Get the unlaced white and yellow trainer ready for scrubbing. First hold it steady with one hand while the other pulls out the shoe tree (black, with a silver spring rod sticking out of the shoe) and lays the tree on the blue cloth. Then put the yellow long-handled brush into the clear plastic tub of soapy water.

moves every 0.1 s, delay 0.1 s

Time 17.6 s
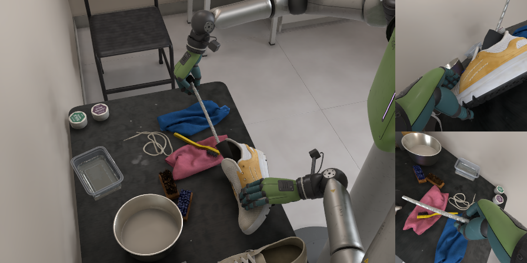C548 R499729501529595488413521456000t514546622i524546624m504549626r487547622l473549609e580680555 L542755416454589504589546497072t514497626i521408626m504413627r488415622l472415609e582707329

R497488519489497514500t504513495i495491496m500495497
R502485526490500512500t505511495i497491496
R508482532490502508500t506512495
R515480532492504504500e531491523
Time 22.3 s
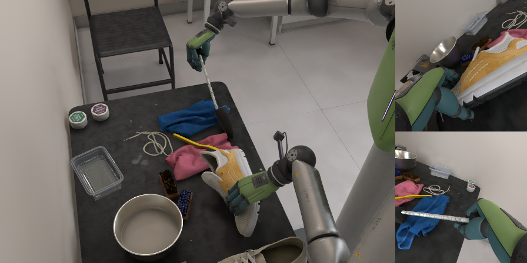C548 R503747550502591458407486466000t513546623i522546624m504549626r487547622l473549609e604690565 L534754415494600503598505520072t515497626i521408626m504413627r488415623l472415609e574705334

R502520510499501500500 L494503496504494487500
R502518509t504510496i498492497 L494504496504493487500
R502519509500501500500 L494504495504493487500
R502518509 L494504495504494487500
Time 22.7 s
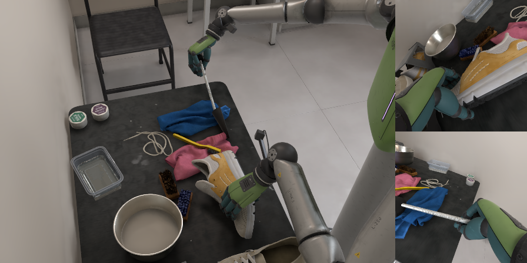C548 R504757555502590456407486467000t513546622i522546624m504549626r487547622l473549609e601694561 L531755414512599508595486530072t515497626i521409626m504413627r488415623l472415609e572704335

R502518507499501500500 L494505495504494488500
R502517507 L494504495505494489500
R502514506 L496504495504494490500
R501507503 L497503496503495492500e497497499
